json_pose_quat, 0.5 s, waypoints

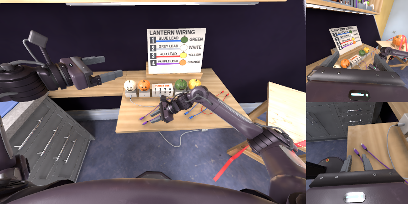R 444 17 54, -8 74 -67, 99 11 0, 32. L 452 169 378, 71 -67 -19, -69 -72 -3, 110. Base. Camera 132 4 568, 65 3 -76, 4 -100 0
{"right": {"position": [0.444, 0.017, 0.054], "rotation": [0.303, -0.610, -0.679, -0.274], "gripper": 0.032}, "left": {"position": [0.452, 0.169, 0.378], "rotation": [0.226, 0.713, -0.296, 0.595], "gripper": 0.110}, "base": [0.000, 0.000, 0.000]}

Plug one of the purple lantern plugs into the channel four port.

{"right": {"position": [0.439, 0.058, 0.023], "rotation": [0.303, -0.608, -0.682, -0.269]}, "left": {"position": [0.452, 0.170, 0.378], "rotation": [0.225, 0.713, -0.296, 0.595]}}
